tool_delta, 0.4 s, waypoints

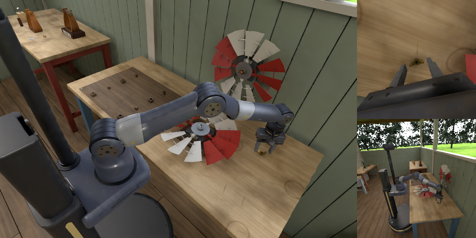R 429 752 621, 0 100 0, -99 0 13, 55. Base. Camera 779, 3 68 73, 100 -4 0

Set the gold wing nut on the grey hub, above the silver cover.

R500500523499500501500
